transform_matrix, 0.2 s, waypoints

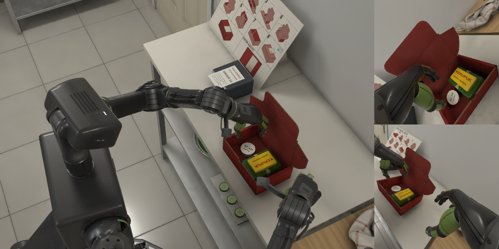R 555 -157 1043, 0 30 -95, 85 50 16, 70, tips 15 5 124, 24 89 126, 6 89 125, -10 41 66, -21 39 60. L 554 117 977, 12 4 -99, -97 19 -11, 55, tips 15 -11 125, 24 -81 125, 6 -82 125, -10 -40 66, -22 -39 59. Base. Camera 89 -696 2244, 18 58 -80, 95 -32 -2
right matrix: -0.520 0.854 0.001 0.555 0.815 0.497 0.297 -0.157 0.254 0.156 -0.955 1.043; gripper: 0.070; thumb: 0.015 0.005 0.124; index: 0.024 0.089 0.126; middle: 0.006 0.089 0.125; ring: -0.010 0.041 0.066; little: -0.021 0.039 0.060
left matrix: -0.186 -0.975 0.123 0.554 -0.980 0.192 0.041 0.117 -0.063 -0.113 -0.992 0.977; gripper: 0.055; thumb: 0.015 -0.011 0.125; index: 0.024 -0.081 0.125; middle: 0.006 -0.082 0.125; ring: -0.010 -0.040 0.066; little: -0.022 -0.039 0.059
base: 0.000 0.000 0.000

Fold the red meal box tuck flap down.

right matrix: -0.520 0.854 0.002 0.554 0.815 0.497 0.297 -0.157 0.253 0.156 -0.955 1.043; gripper: 0.069; index: 0.024 0.090 0.126; middle: 0.006 0.090 0.125; ring: -0.010 0.041 0.067
left matrix: -0.119 -0.963 0.243 0.557 -0.992 0.126 0.016 0.109 -0.046 -0.239 -0.970 1.025; gripper: 0.034; thumb: 0.015 -0.022 0.125; index: 0.024 -0.070 0.125; middle: 0.006 -0.071 0.125; ring: -0.010 -0.040 0.065; little: -0.021 -0.039 0.059
